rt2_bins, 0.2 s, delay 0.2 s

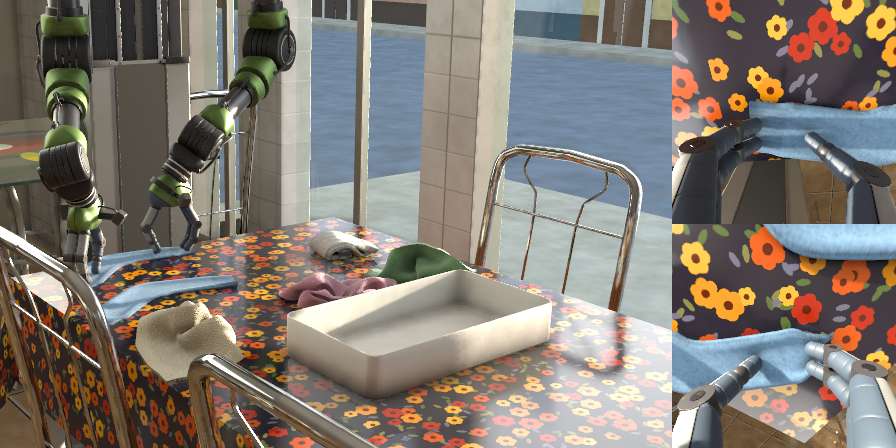R 284 -271 798, 1 1 -100, 71 -71 0, 47, tips 0 -33 146, 12 31 147, -12 31 147. L 201 -59 799, 0 0 -100, -9 -100 0, 46, tips 0 32 145, 12 -31 146, -12 -31 147. Base. Camera 2038 -905 1391, -79 55 -26, 56 83 2

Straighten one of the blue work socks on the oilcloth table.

0 128 128 128 128 128 128 165 128 129 127 128 128 128 128 127 128 128 128 128 128 128 128 162 128 128 128 128 129 128 128 129 127 128 128 128
